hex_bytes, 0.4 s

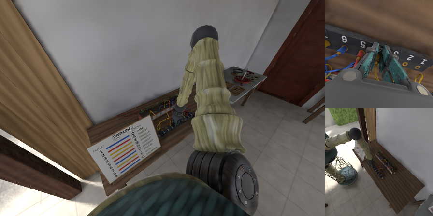R 124 798 677, -8 99 11, -79 0 -61, 14. Base. Head -45 42. Camera 858, 0 67 75, 100 0 0

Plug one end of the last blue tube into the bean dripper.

7F78037F6800800800C98800800800800800
